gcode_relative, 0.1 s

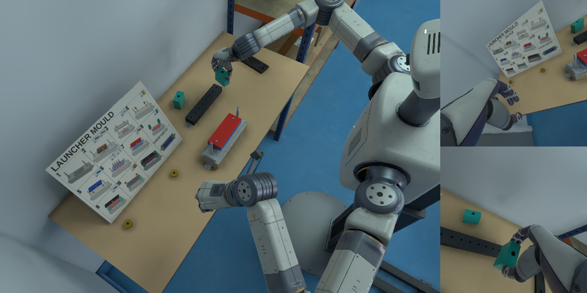R 644 -227 162, 1 0 -100, 90 -44 1, 53, tips 15 12 125, 24 80 125, 6 79 125, -10 42 56, -22 42 51. L 450 320 243, -1 0 -100, -100 -9 1, 23, tips 14 -28 125, 24 -65 125, 6 -66 126, -10 -40 66, -22 -39 60. Base. Camera 324 591 1045, 19 -48 -86, -93 -37 0

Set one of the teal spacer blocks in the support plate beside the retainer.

T1 G91 G1 X-16.3 Y17.1 Z7.2 A0.4 B0.0 C2.2 S37.9
T2 G91 G1 X0.0 Y0.0 Z0.0 A0.0 B0.0 C0.0 S22.9
